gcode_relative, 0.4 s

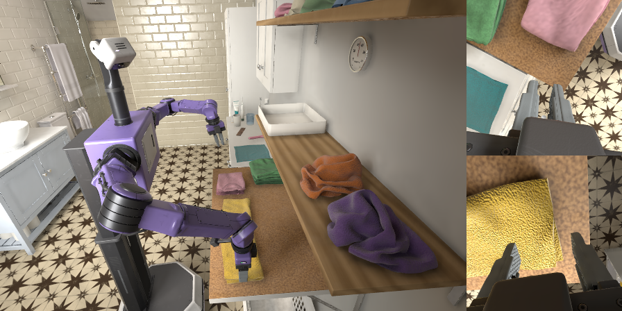R 450 -403 916, 0 9 -100, -7 -99 -9, 64. L 440 285 1072, 20 -6 -98, -96 -19 -19, 17. Base. Camera 375 -940 1647, 10 88 -47, 99 -13 -3

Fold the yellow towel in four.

T1 G91 G1 X4.1 Y10.2 Z-17.5 A-0.3 B-0.3 C0.0 S64.4
